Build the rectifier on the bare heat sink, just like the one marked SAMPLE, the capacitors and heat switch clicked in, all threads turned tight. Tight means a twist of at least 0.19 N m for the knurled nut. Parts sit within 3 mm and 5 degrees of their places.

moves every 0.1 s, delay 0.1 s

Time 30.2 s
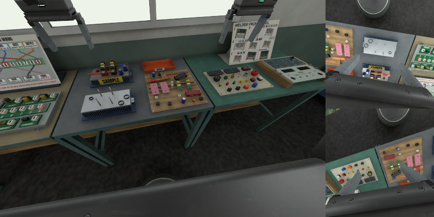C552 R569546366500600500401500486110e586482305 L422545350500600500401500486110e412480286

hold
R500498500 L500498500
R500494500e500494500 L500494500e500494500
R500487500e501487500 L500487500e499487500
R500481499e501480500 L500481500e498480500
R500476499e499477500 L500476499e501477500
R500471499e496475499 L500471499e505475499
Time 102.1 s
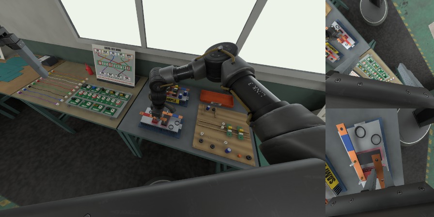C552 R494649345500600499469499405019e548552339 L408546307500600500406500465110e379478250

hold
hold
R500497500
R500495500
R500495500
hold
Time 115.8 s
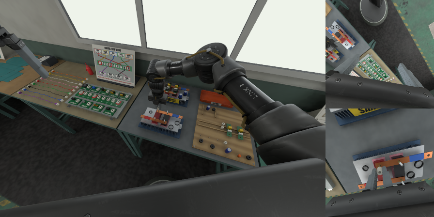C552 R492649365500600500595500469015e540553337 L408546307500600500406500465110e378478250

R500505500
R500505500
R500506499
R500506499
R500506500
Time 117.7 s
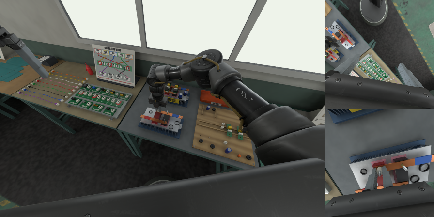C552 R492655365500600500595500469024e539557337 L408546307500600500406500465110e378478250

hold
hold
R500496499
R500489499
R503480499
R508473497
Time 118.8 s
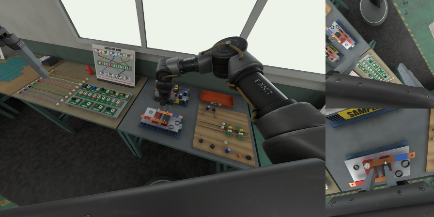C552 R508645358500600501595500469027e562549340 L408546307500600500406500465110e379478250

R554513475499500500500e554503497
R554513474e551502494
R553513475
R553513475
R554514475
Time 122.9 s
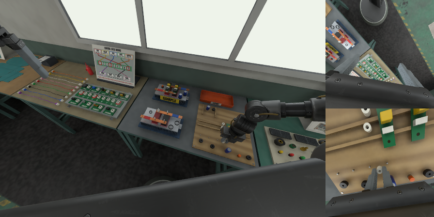C552 R591669317500600500595500469015e637563303 L408546307500600500406500465110e378478250

R448483515
R447484515e457495543
R447485516e454494541
R447485515e450493538
R447485515
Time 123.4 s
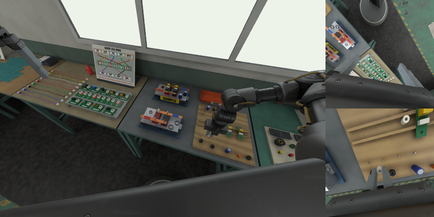C552 R566661325500600500595500469015e616561323 L408546307500600500406500465110e378478250

R447485515
R447485516
R447485515
R447485515
R447485515e448489516
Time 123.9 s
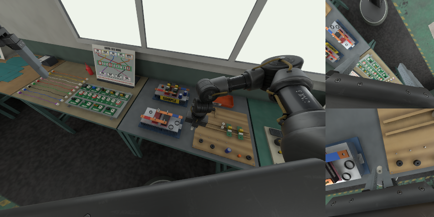C552 R539653332500600500595500469015e591558335 L408546307500600500406500465110e378478250

R447484515e448487513
R447484515
R447485515e448483506
R447485515e446481503
R447486516e446483500
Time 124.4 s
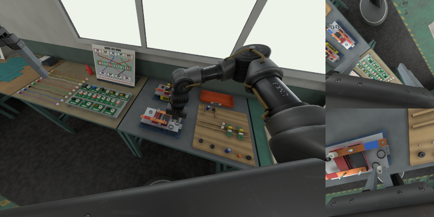C552 R513646340500600499595500469015e564550340 L408546307500600500406500465110e379478250

R448488515
R452493514
R459501512
R471507508
R485510504
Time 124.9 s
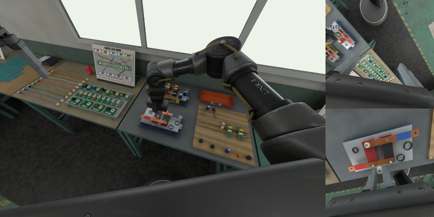C552 R489643347500600499595500469015e543549338 L408546307500600500406500465110e379478250

R495508502
R500504501
hold
hold
hold
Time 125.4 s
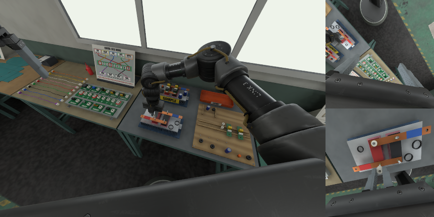C552 R486645348500600500595500469015e541551337 L408546307500600500406500465110e378478250

hold
hold
R501501499
R501503499
R500505499
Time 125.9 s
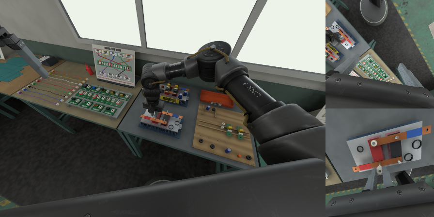C552 R487646347500600500595500469015e541551338 L408546307500600500406500465110e378478250

R500506500
R500506500
R500505500
R500505500
R500505500
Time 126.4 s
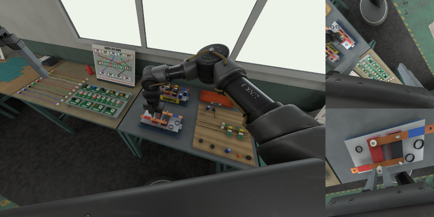C552 R487648347500600500595500469015e541553337 L408546307500600500406500465110e378478250

R500506500
R500506500
R500506500
R500505500
R500505499
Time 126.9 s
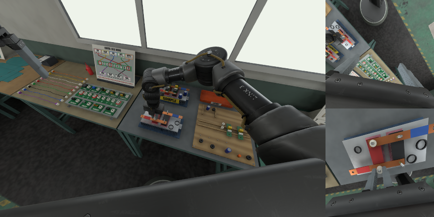C552 R487651347500600500595500469015e540555337 L408546307500600500406500465110e378478250

R500505499
R500506500
R500506500
R500505500
R500503500
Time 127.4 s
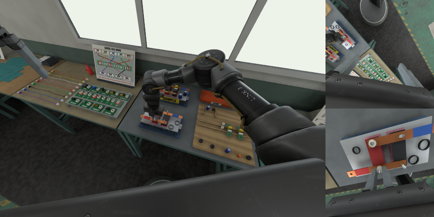C552 R487654347500600500595500469015e540557337 L408546307500600500406500465110e378478250

R500500500
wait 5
R500500500500500500511
hold
hold
hold
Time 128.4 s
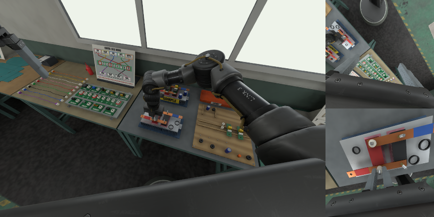C552 R486654347500600500595500469025e540557337 L408546307500600500406500465110e378478250

hold
R501495500
R501489500
R505480500
R510474499
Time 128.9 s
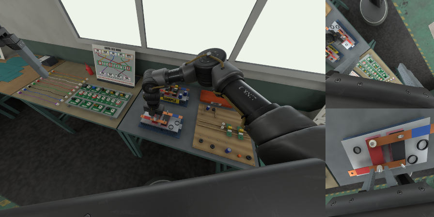C552 R487650347500600500595500469026e541555337 L408546307500600500406500465110e378478250

R526478499
R542489498
R554500497
R558507497500500500503
R559512497e554501501
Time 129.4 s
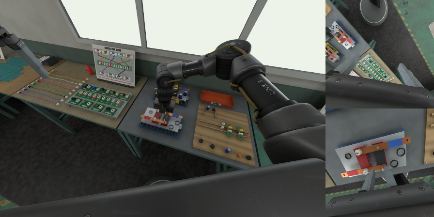C552 R507646346500600500595500469027e562551340 L408546307500600500406500465110e378478250

R559513497e554504497
R557513497e552504494
R557513497
R558513497
R559514498
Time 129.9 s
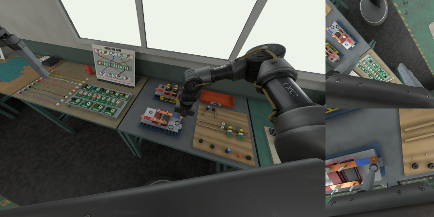C552 R536652345500600500595500469029e589553336 L408546307500600500406500465110e378478250

R558514497
R558514497
R559513497e546504477
R559513498e544502475
R558513498e541501474
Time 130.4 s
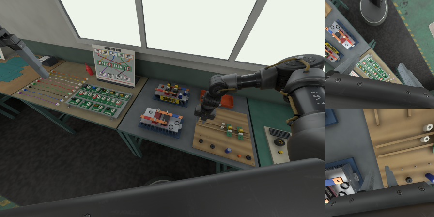C552 R565659344500600500595500469029e613556326 L408546307500600500406500465110e378478250

R558514497
R557513497
R557514497
R552514498e528512472
R544514498
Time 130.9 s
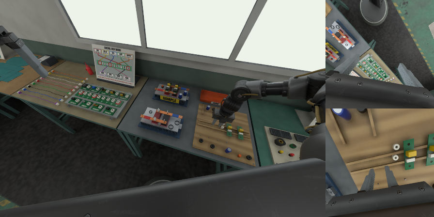C552 R593666342500600500595500469029e630558312 L408545307500600500406500465110e378478250

R531512498
R518511499
R508506500
hold
R500500500
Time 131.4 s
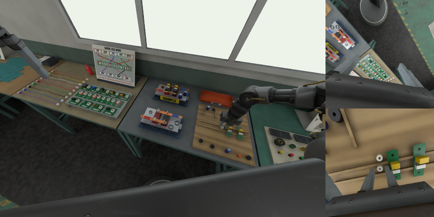C552 R603671342500600500595500469029e634561307 L408546307500600500406500465110e378478250

hold
hold
R499504498
R499509497
R499511498
R500509499
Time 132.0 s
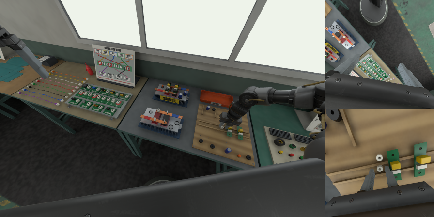C552 R602673341500600500595500469029e633563307 L408546307500600500406500465110e378478250

R499506500
hold
R500501500
hold
R500500500500500500470
hold
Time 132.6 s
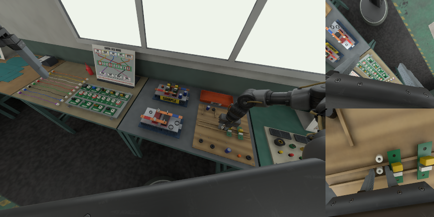C552 R602675341500600500595500469029e633564308 L408546307500600500406500465110e378478250

hold
hold
hold
hold
R499497500
R498491500
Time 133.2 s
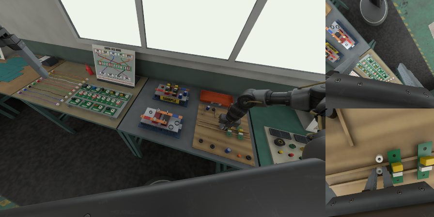C552 R602675341500600500595500469016e633564308 L408546307500600500406500465110e378478250

R491482502
R479475504
R465472507
R453475508e477488525
R447480510
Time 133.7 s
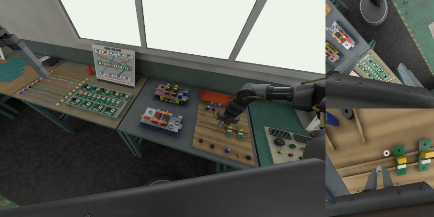C552 R592665343500600501595500469016e629559313 L408546307500600500406500465110e378478251

R444483511
R444485511
R444486510
R443486510
R443486510
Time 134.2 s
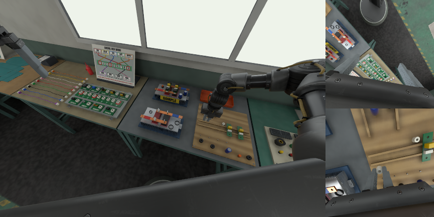C552 R564656348500600500595500469016e610556327 L408545307500600500406500465110e379478250

R443486510e453494523
R444486510e449491522
R444486511
R444486511
R444487510
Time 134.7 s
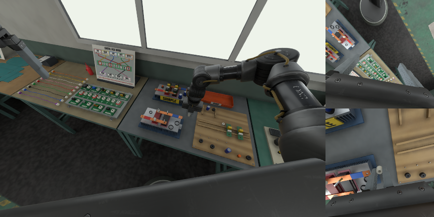C552 R536650354500600500595500469016e585554337 L408546307500600500406500465110e378478250

R444488510
R449491509
R455494508
R466499506
R479503504
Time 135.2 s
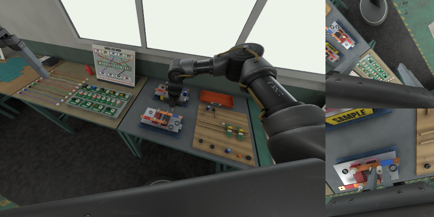C552 R511645358500600500595500469016e562553340 L408546307500600500406500465110e378478250

R491505502
hold
R500501500
hold
hold
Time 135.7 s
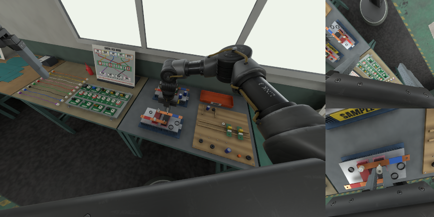C552 R507647359500600500595500469016e559554340 L408546307500600500406500465110e378478250

hold
R500501500
hold
R500503500
R500504500
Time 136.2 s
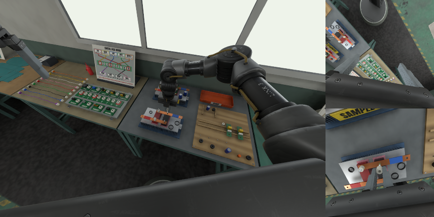C552 R507647359500600500595500469016e559554340 L408546307500600500406500465110e378478250

R500506499
R500505500
R500505500
R500505500
R500506500
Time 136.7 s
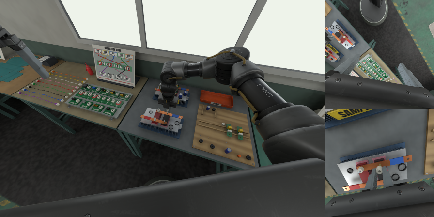C552 R507650359500600500595500469016e559556340 L408546307500600500406500465110e378478250

R500506500
R501506500
R501505499
R501505500
R500505500
